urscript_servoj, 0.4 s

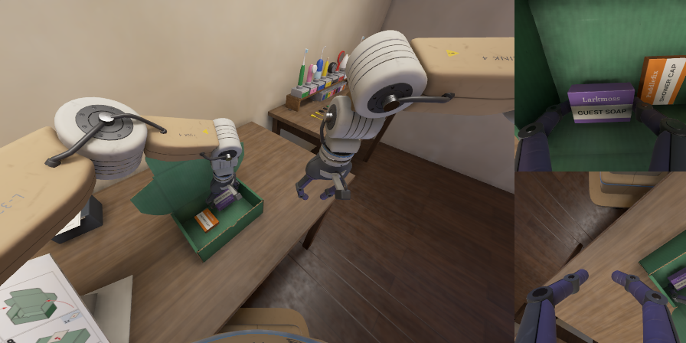R joints 114 19 -97 106 -84 14 87, 390 -153 191, 10 0 -99, 0 100 0, 31, tips 0 -24 146, 0 23 147. L joints 99 -8 -126 60 -66 13 113, 494 124 41, 15 14 -98, -69 73 0, 73, tips 0 47 146, 0 -42 146. Torso joints 463. Base. Head 0 44. Camera 108 0 556, 72 0 -70, 0 -100 0
servoj([1.9907, 0.3248, -1.6916, 1.8441, -1.4690, 0.2476, 1.5116]) # right
rq_move(193) # right
set_thumb([0.000, -0.024, 0.146]) # right
set_index([0.000, 0.023, 0.147]) # right
servoj([1.7251, -0.1328, -2.1912, 1.0392, -1.1471, 0.2220, 1.9740]) # left
rq_move(108) # left
set_thumb([0.000, 0.047, 0.146]) # left
set_index([0.000, -0.042, 0.146]) # left
set_torso([0.463])
set_base([0.000, 0.000, 0.0000])
set_head([0.0016, 0.7678])

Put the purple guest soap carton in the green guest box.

servoj([1.9865, 0.3246, -1.6941, 1.8433, -1.4664, 0.2439, 1.5109]) # right
rq_move(191) # right
set_index([0.000, 0.024, 0.147]) # right
servoj([1.6458, -0.1373, -2.1649, 0.9620, -1.1533, 0.1649, 1.9175]) # left
rq_move(137) # left
set_thumb([0.000, 0.037, 0.146]) # left
set_index([0.000, -0.028, 0.145]) # left
set_torso([0.465])
set_base([0.000, 0.000, -0.0001])
